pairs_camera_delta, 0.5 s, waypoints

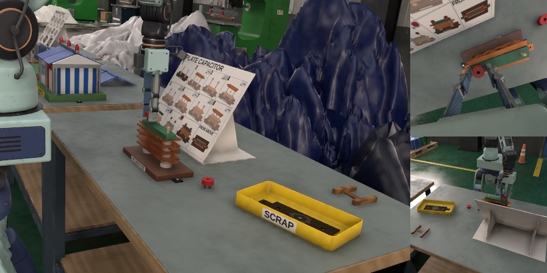R -156 -70 1295, -9 95 29, 42 30 -86, 44. Base. Camera 457, 9 -95 -29

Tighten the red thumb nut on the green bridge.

position x=+0 y=+0 z=+0 rotation rx=+0.0 ry=-0.1 rz=-0.1 grip=-41 | base forward=+0 left=+0 turn_left=+0.0
